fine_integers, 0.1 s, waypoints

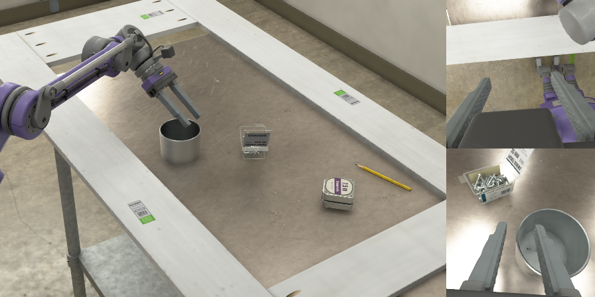R 641 17 79, 31 -72 -62, -92 -40 0, 36. L 409 269 348, 0 0 -100, 0 -100 0, 80. Camera -163 -1271 1068, 47 67 -58, 83 -56 2
64125,1702,7909,20572,-13506,9988,3603,40859,26948,34762,31415,-15,2,8000

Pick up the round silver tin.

64457,1096,6014,20583,-13526,9976,3,40862,26941,34763,31415,-14,0,8000
